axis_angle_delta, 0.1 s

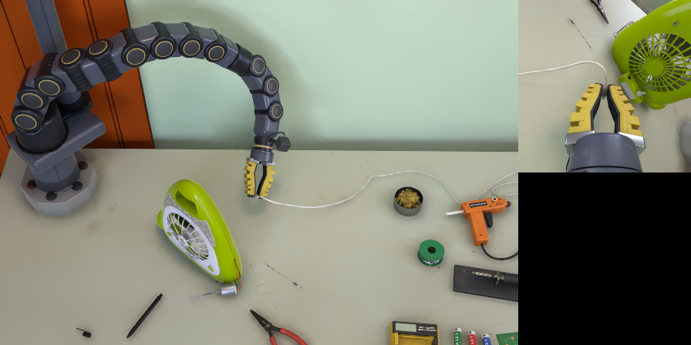R 374 276 89, 46 -66 -59, -57 -73 38, 2. Camera 1115 -374 1350, -47 42 -77, 69 73 -2

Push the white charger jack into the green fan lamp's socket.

position: -0.5 -1.2 0.3; rotation: -0.35 -0.68 -0.65 9.3; gripper: 0.0
